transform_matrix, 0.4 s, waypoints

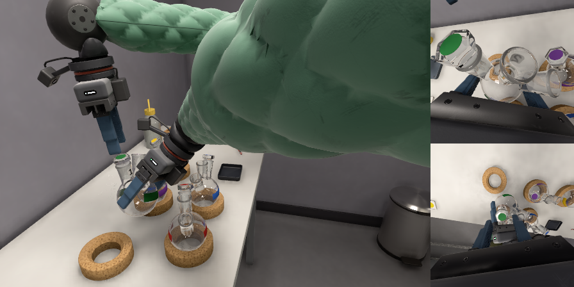R 968 135 269, -10 -3 -99, 42 -91 -1, 43. L 953 119 137, 60 29 -75, -4 -92 -39, 84. Camera 664 521 463, 25 -88 -41, -96 -26 -3
right matrix: 0.903 0.419 -0.099 0.968 0.418 -0.908 -0.030 0.135 -0.102 -0.015 -0.995 0.269; gripper: 0.043
left matrix: 0.799 -0.043 0.599 0.953 -0.264 -0.921 0.287 0.119 0.540 -0.388 -0.747 0.137; gripper: 0.084

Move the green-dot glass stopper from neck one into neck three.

right matrix: 0.906 0.411 -0.100 0.966 0.410 -0.911 -0.031 0.134 -0.104 -0.013 -0.995 0.238
left matrix: 0.799 -0.042 0.600 0.953 -0.264 -0.921 0.288 0.119 0.540 -0.388 -0.747 0.137; gripper: 0.066
